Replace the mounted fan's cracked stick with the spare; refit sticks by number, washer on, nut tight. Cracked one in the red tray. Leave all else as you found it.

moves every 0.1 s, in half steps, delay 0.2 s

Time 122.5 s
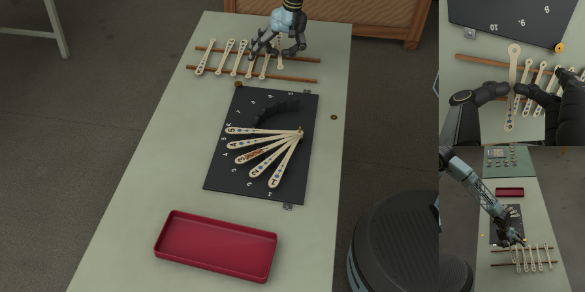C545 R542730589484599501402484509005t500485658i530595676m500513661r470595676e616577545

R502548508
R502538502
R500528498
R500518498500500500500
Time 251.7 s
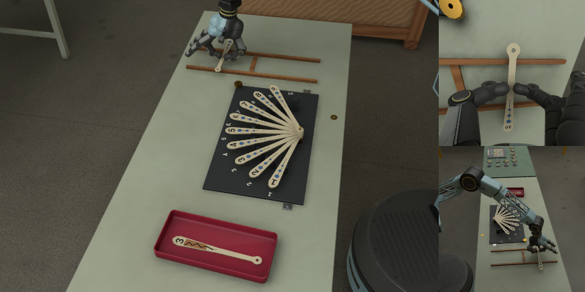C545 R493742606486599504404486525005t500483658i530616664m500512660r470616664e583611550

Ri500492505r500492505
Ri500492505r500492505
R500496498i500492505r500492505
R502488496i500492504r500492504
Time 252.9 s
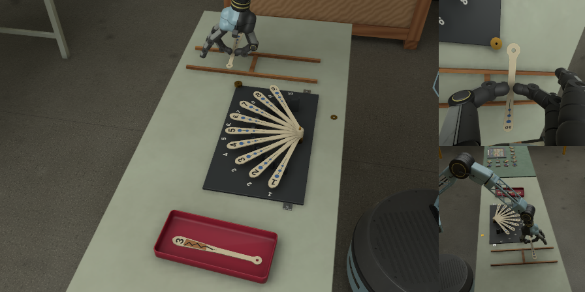C545 R504728589485599503403485518005t500483658i530595676m500512660r470594676e593594541

R558484409498494498500
R558488409500494498500
R560492409500494498500
R560494409498494500500
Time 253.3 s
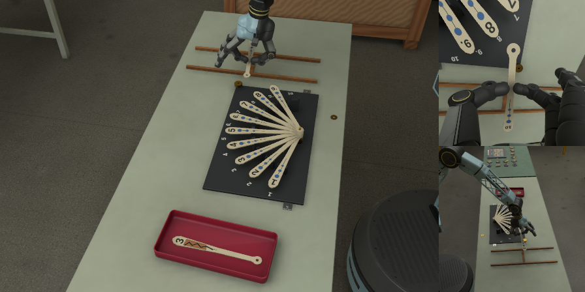C545 R516724570484599502402484513005t500483658i530595676m500512660r470594677e603581532

R560496409498494500500
R559498407500492498500
R558502409500492498500
R558506411498492500500
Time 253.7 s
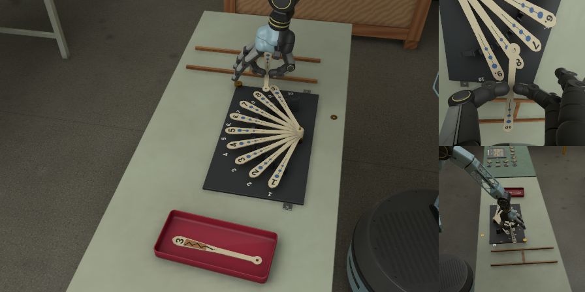C545 R529723550484599502402483509005t500483658i530595676m500512660r470594677e612572522

R556508415498494500500
R550510424500494500500
R541514436500492500500
R534516452498492498500
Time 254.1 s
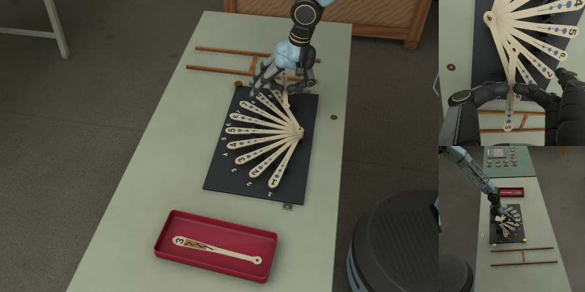C545 R541724532483599501402483504005t500483658i530595676m500512660r470594677e620566514

R524518463498494498500
R515520475
R509518486500498500500
R504514496
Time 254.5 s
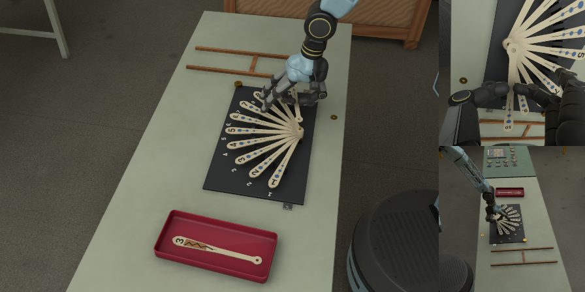C545 R547728522483599500401483499005t500483658i530595676m500512660r470594677e622565510

R500508500
R500504500
hold
hold
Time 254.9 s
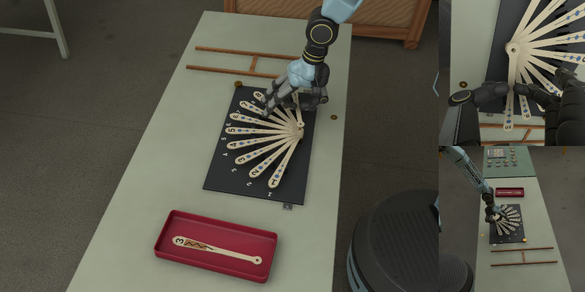C545 R548731521483599500401483498005t500483658i530595676m500512660r470594677e620566510

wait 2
R500504500
R500508500
R500510500500502500500
R500508500
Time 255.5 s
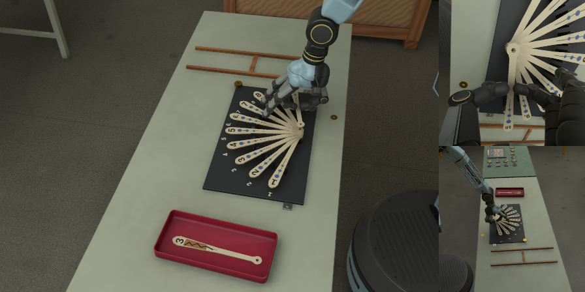C545 R548731521483599500401483498005t500483658i530595676m500512660r470594677e620566510

R500504500
R500504500
Rt500503499m500492496
hold
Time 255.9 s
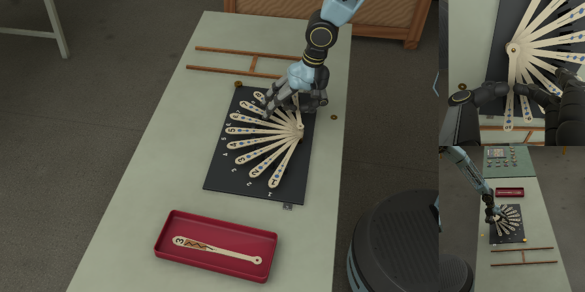C545 R548733521484599500401484499005t500483658i530595676m500512660r470594677e618567510

hold
hold
hold
hold
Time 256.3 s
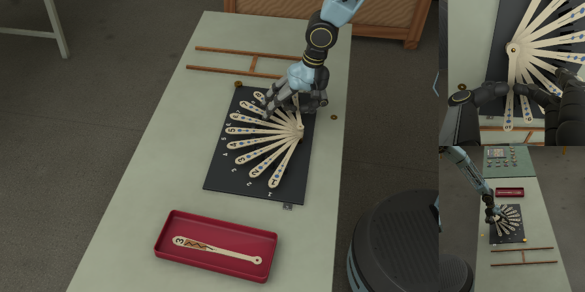C545 R548733521483599500401483499005t500483658i530595676m500512660r470594677e618567511

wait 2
R500502500500498500500
R500504500
R500506500
R500506500
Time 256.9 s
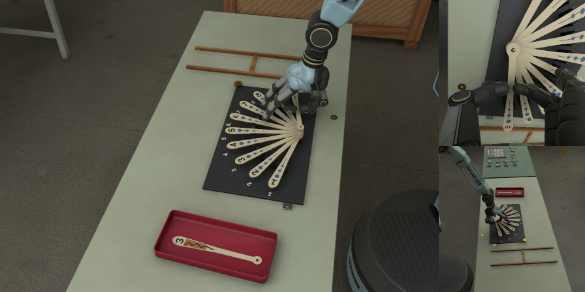C545 R548733521483599500401483499005t500483658i530595676m500512660r470594677e618567511

R500504500
R500502500
hold
hold
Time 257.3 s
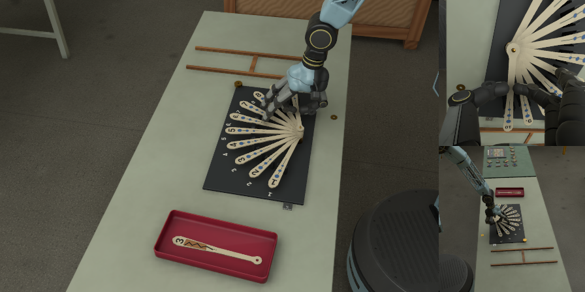C545 R548735521483599500401483498005t500483658i530595676m500512660r470594677e617568511

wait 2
R500502500t500502499m500496497
Rt500500499m500499500
Rt500499500m500501500
hold
R502500500t500498500m500502500
Rt500498500m500502500
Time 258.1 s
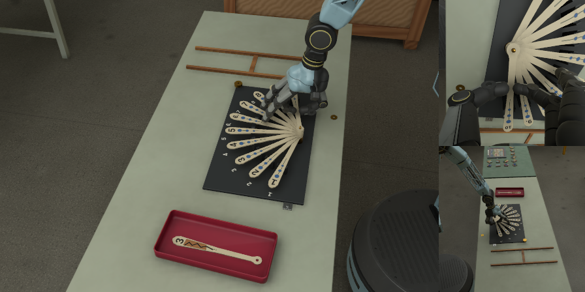C545 R548735521483599500401483498006t500483658i530595676m500512661r470594677e617568511

Rt500495500i500504498m500506500r500504498
R500498500t500493500i500515492m500509500r500516491
R502490500t500495500i500520489r500520489
R502482502500496500500i500519488r500520488
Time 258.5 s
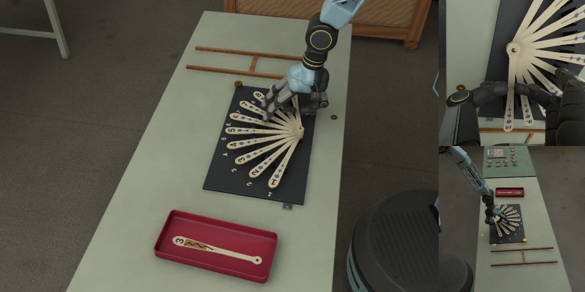C545 R548735521483599500401483498011t500480658i530595676m500515661r470595676e617568511

R508484504500482498500i500514489r500515489
R514490507500466496500i500510492r500509492
R524496507500452496500r500506495
R532498510500442494500
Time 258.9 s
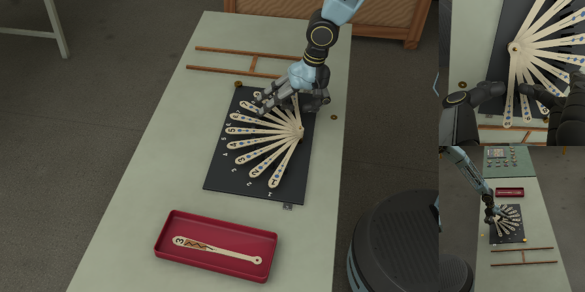C545 R549732521484599499402484493023t500476658i530618663m500522661r470618662e619566512

R541500514500440494500i500501499
R547502516502440494500
R553506517502438494500
R555510517502438494500
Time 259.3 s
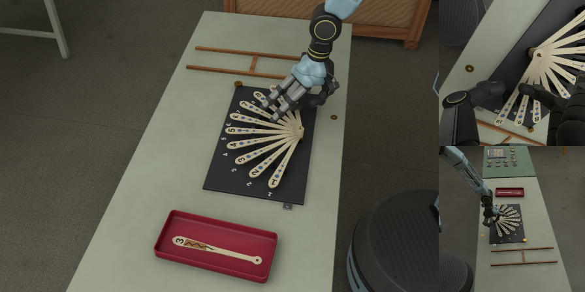C545 R555732523489599495411488455024t500475658i530624658m500522661r470625657e623566520

R555514519504440494500
R555518519504440496500
R549524514506440496500
R543528514506442496500
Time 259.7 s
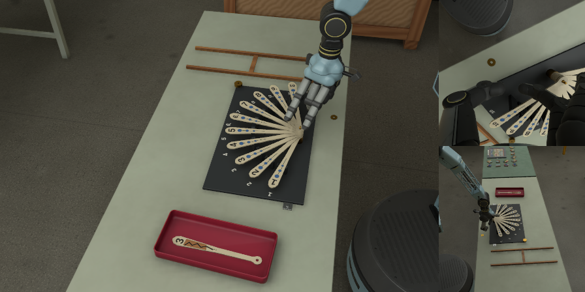C545 R567734527495600494439493421024t500475658i530624657m500522661r470624657e627565527

R534530510506446498500
R528528507504454498500
R518528505504464498500
R512528503504474498500
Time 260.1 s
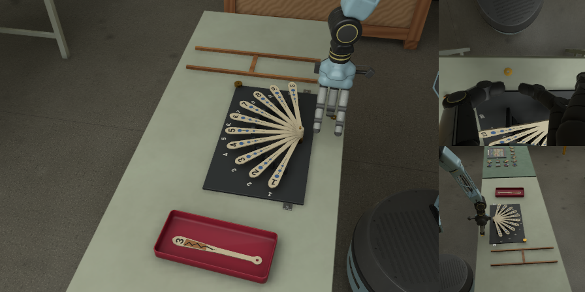C545 R576739530499600497478497402024t500475658i530624657m500522661r470624657e626567531

R506526500502484500500
R504520502502492500500
R504514502500496500500
R500508500
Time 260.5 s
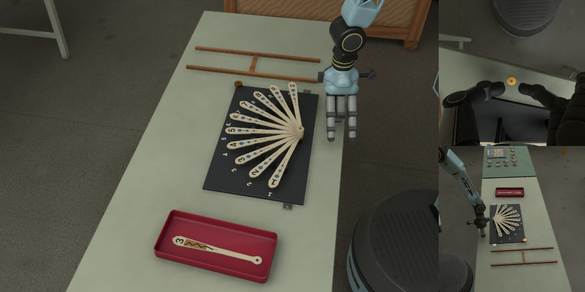C545 R579745530500600499499499400024t500475658i530624657m500522661r470624657e621569532

R500504500
hold
hold
hold
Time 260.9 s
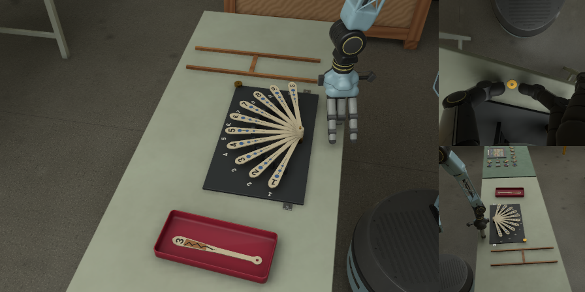C545 R579747531500600499501499400024t500475658i530624657m500522661r470624657e619571533

hold
R500508500t500504500m500496499
R498514498t500505500m500494499
R498512498
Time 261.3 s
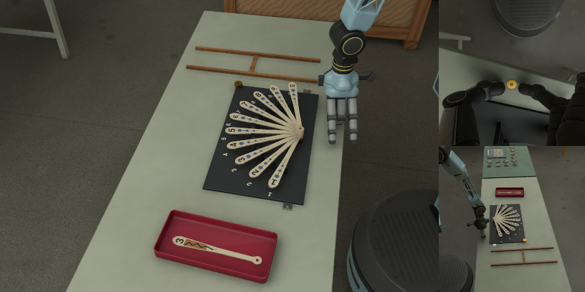C545 R579748531500600499501499400023t500475658i530624657m500522661r470624657e619571533

Rt500504500m500495500
Rm500495500
Rt500503500m500495500
Rt500500499i500499501m500498499
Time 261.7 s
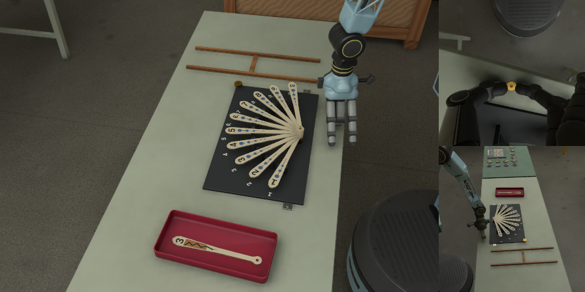C545 R579749530500600499501499400012t500480658i530624657m500516660r470624657e617572533

Ri500494505m500497498r500497503
R500498500i500493506r500494505
R500494500t500503499i500492506m500496498r500493506
R500486500i500492506r500495504
R500482500i500492506r500495504
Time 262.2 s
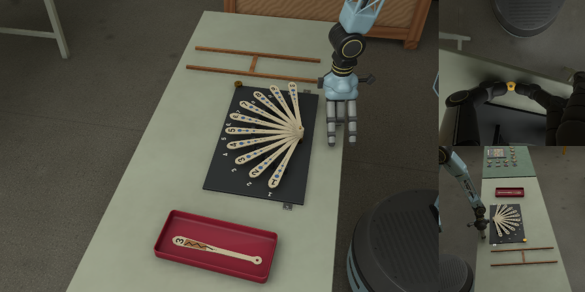C545 R579749530500600499501499400012t500480658i530620661m500515660r470622660e617572533

R500482500i500493505
R500486500r500497502
R498492500
Rr500498501
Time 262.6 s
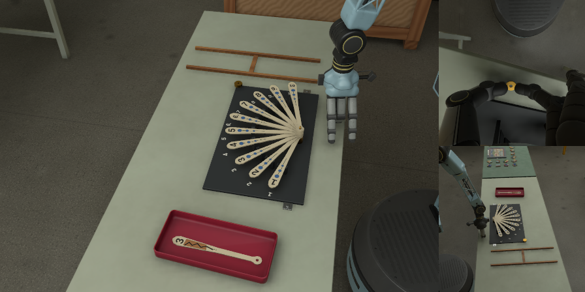C545 R579746530500600500501500400012t500480658i530611668m500515660r470615665e620570533

Rr500497502
Rr500496502
R500498500
R500486500r500497502
R496470496
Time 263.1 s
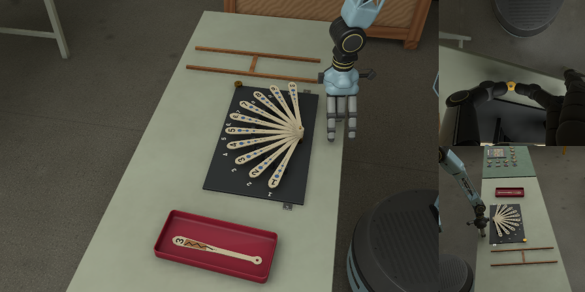C545 R579745530500600499501499400012t500480658i530609669m500515660r470611668e621569533

R487446487
R471428477e554468465
R454424460e542472458
R441434445e520484465
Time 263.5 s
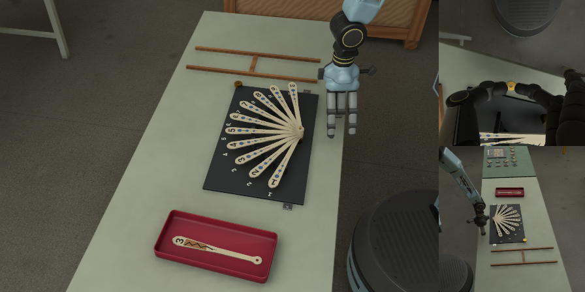C545 R578739529500600500500500400012t500480658i530609669m500515660r470608670e627566531

R427450436
R423466432
R429480437
R439490445
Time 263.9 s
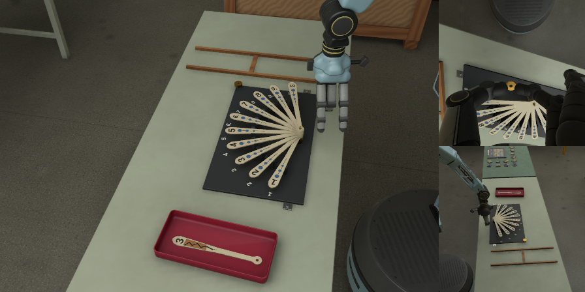C545 R566725519500600500501500400012t500480658i530609669m500515660r470608670e632562523

R450498456
R460502464
R471506477
R483510485
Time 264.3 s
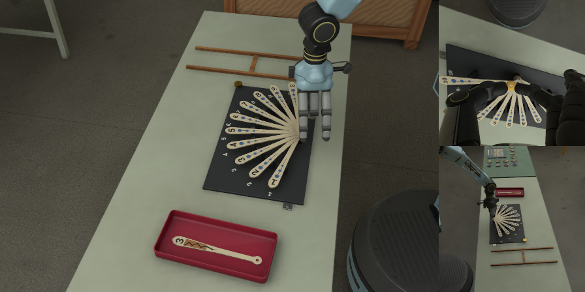C545 R553722507501600500500500400012t500480658i530609669m500515660r470608670e625565520

R492510494
R498508498
hold
hold
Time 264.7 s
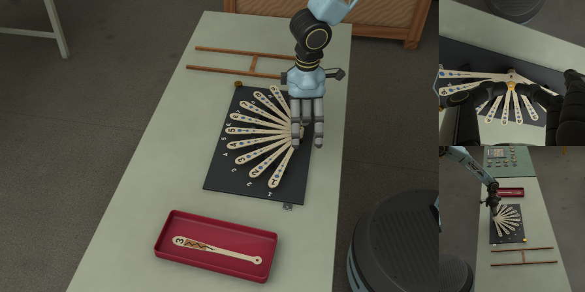C545 R548724503501600500501500400012t500480658i530609669m500515660r470608670e620567519

hold
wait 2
R500512500
R500522500
R500532498
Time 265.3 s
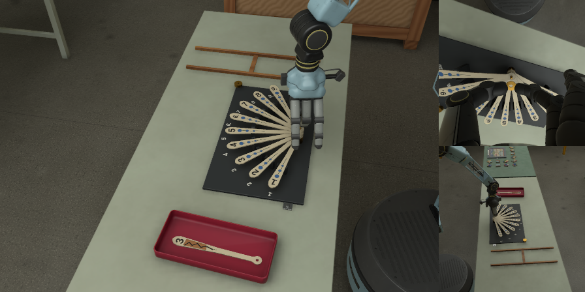C545 R548724503500600499501499400012t500480658i530609669m500515660r470608670e620567520

R500534498
R500528500
R500518500
R500510500
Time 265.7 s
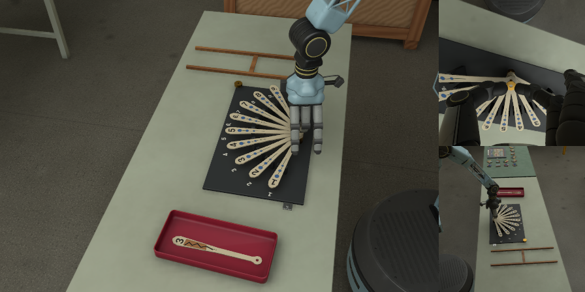C545 R548730503500600499501499400012t500480658i530609669m500515660r470608670e615570520

R500510500
R500510500
R500506500
R500502500
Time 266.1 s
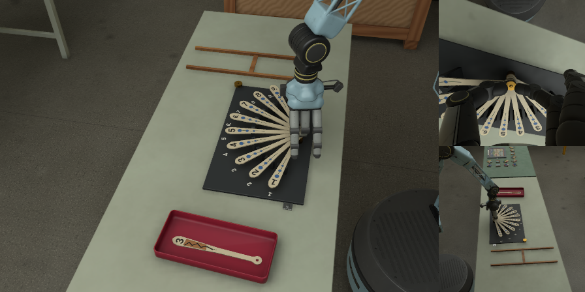C545 R548733503500600499500499400012t500480658i530609669m500515660r470608670e613571520

hold
hold
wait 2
R500502500t500501499m500498499
Rt500499500m500499500
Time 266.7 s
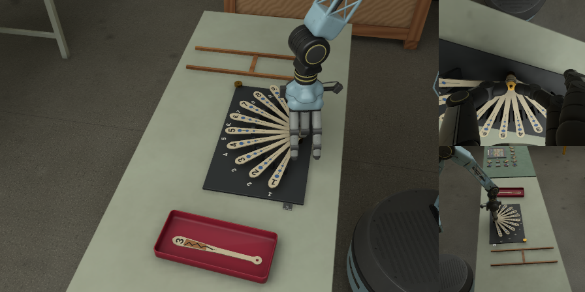C545 R548734503500600499501499400012t500480658i530609669m500515660r470608670e612572520

Rm500501500
hold
Rt500498500m500502500
Rm500502500
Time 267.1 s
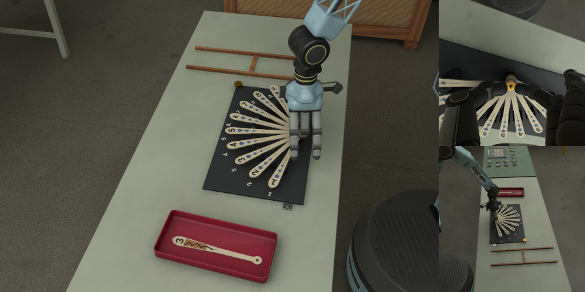C545 R548734503500600499501499400012t500480658i530609669m500515660r470608670e612572520

Rt500494500i500501499m500505500r500501499
Rt500494501i500508494m500505500r500509494
R500490500t500494501i500512491r500513491
R500480500i500512492r500512491
R500470500t500499500i500508494r500508494
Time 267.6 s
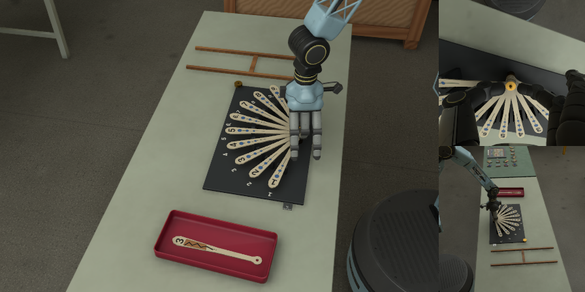C545 R548734503500600499501499400022t500475658i530613666m500521660r470613666e612572520

R500466500t500502500i500505496
R500470500t500503500r500503497
R500478500
R500488500i500501499
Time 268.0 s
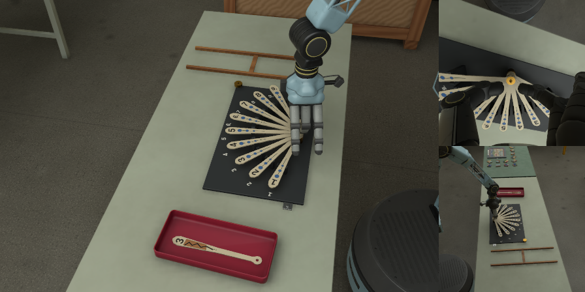C545 R548728503500600499501499400025t500474658i530623658m500522660r470622659e616569520

R500492500r500501499
hold
hold
hold
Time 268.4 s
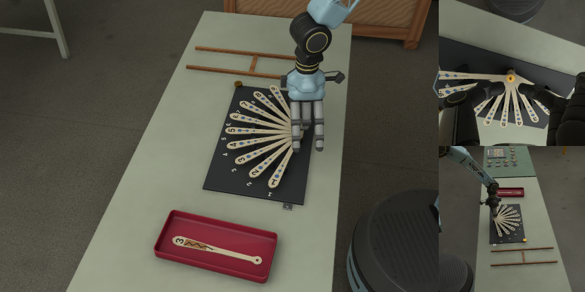C545 R548726503500600499501499400023t500475658i530624657m500522660r470624657e619568520

Rt500498503m500503503
Rt500484514m500517513
Rt500461521m500542520
Rt500446515m500555514
Rt500449504m500548503
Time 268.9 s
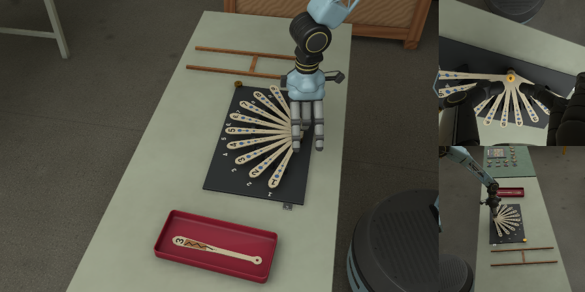C545 R548726503500600499501499400033t500471663i530624657m500527666r470624657e619568520

Rm500528497
Rt500483496
Rt500494498m500504499
hold
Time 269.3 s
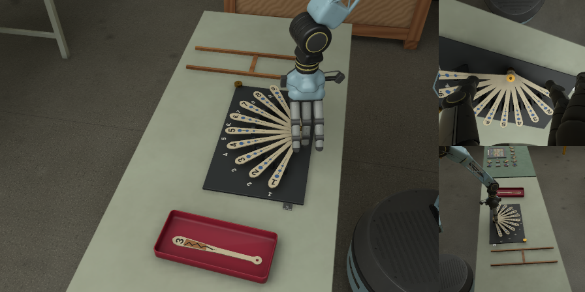C545 R548726503500600499501499400150t500413678i530624657m500586679r470624657e619568520

R500498502t500502500m500496500
R498494506500504500500t500506500m500492500
R496490510500506500500t500509500m500490500
R494490510500506500500t500510499m500490499
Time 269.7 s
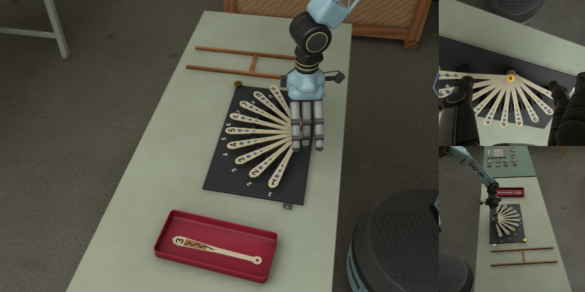C545 R548726503500600499501499400152t500409676i530624657m500589678r470624657e619568520

R489492514500510500500t500509499m500490500
R485492521500516500500t500508499m500490500
R483492529500518500500t500507500m500490500
R480494533502518500500t500507500m500489500
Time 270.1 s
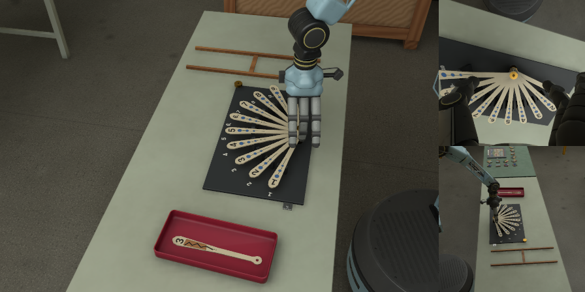C545 R547724506500600499495499400131t500420676i530624657m500575678r470624657e620567520

R476496537502520500500t500507500m500489500
R472496541500520500500t500508500m500489500
R472496547500520500500t500508500m500489500
R472496551500518500500t500508500m500489500
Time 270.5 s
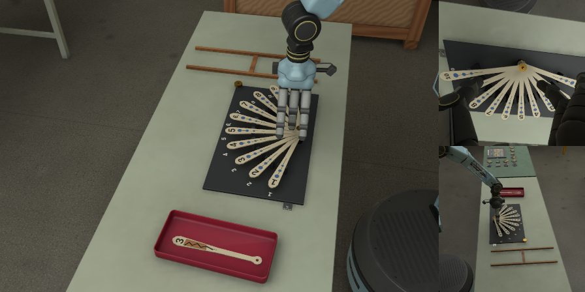C545 R543722512500600500481500402110t500429676i530624657m500562678r470624657e619568521

R470498549500518500500t500509500m500489500
R470498551500518500500t500509500m500489500
R470500551502518500500t500510500m500489500
R470500549502516500500t500509500m500488500
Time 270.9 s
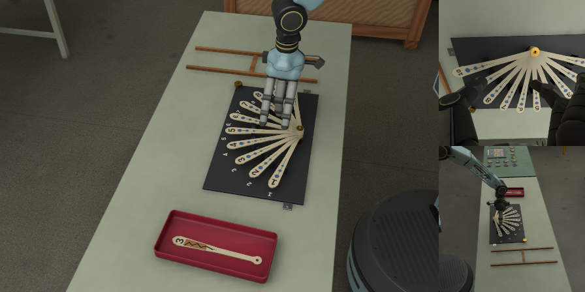C545 R537722522500600499468499405087t500438676i530624657m500548678r470624657e616570525

R468502549500516502500t500509500m500489500
R468502551500516502500t500509500m500495500
R470502551500516500500t500510500m500496500
R470504549502516500500t500511500
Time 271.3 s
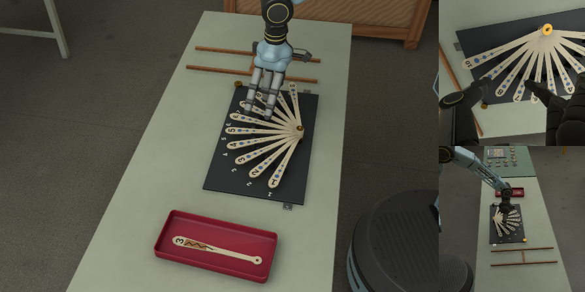C545 R530722533500600499456500410063t500448676i530624657m500535678r470624657e612573529

R470504551502516500500t500512499
R470504551500516500500t500502499m500497499
R468506549500516500500t500505499i500497503m500490498r500497503
R470508549502518500500t500503500i500501500m500500501r500501500
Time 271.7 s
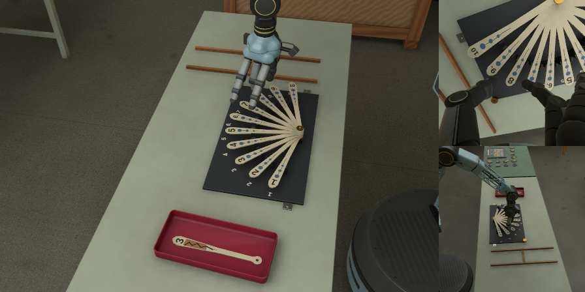C545 R523722543500600500446500416048t500460676i530624657m500531678r470624657e608577532

R470508549502518502500t500505500m500503501
R470508549500518502500t500504500r500501499
R472510549500518500500t500503500
R472512547500520500500
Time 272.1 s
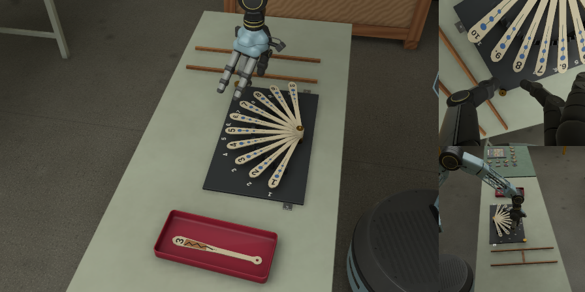C545 R517723554500600500436500424041t500464676i530624657m500528678r470625657e603582536

R474514541502520502500r500502498
R476514537502518502500
R480514531502518500500
R483516527500518500500
